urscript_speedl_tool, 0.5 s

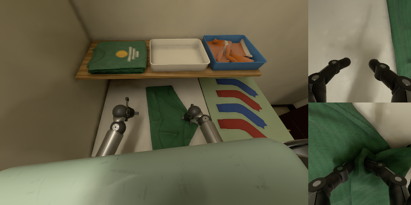R 275 821 329, 12 98 16, 98 -9 -18, 17, tips 0 -19 145, 23 102 129, 0 16 147, -23 98 133. L -166 704 337, 3 91 41, 100 1 -8, 30, tips 0 25 145, 23 -103 129, 0 -23 146, -23 -102 129. Base. Head -6 59. Camera 1596, 0 86 52, 100 0 0

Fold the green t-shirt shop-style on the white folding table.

speedl(in_tool([-0.001, -0.005, -0.001, 0.00, 0.00, 0.00]), a=5) # right
rq_move(255) # right
set_thumb([0.000, 0.013, 0.000]) # right
set_index([0.000, 0.000, 0.000]) # right
set_middle([0.000, -0.016, -0.001]) # right
set_ring([0.000, 0.000, 0.000]) # right
speedl(in_tool([0.000, 0.000, 0.000, 0.00, 0.00, 0.00]), a=5) # left
rq_move(194) # left
set_thumb([0.000, 0.000, 0.000]) # left
set_index([0.000, 0.000, 0.000]) # left
set_middle([0.000, 0.000, 0.000]) # left
set_ring([0.000, 0.000, 0.000]) # left
set_base([0.000, 0.000, 0.000])
set_head([0.00, 0.00])
